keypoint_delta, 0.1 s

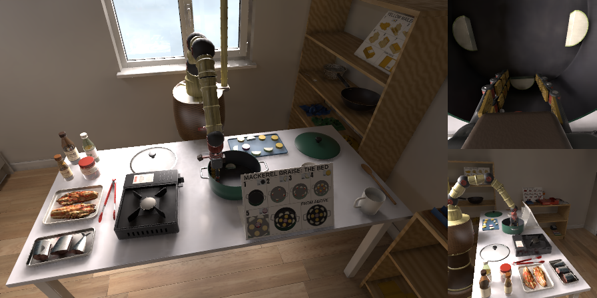R -46 990 950, 0 100 -1, 17 -1 -99, 64. Base. Camera 1022, 0 63 77, 100 1 0

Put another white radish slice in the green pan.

R500490499 B500500500
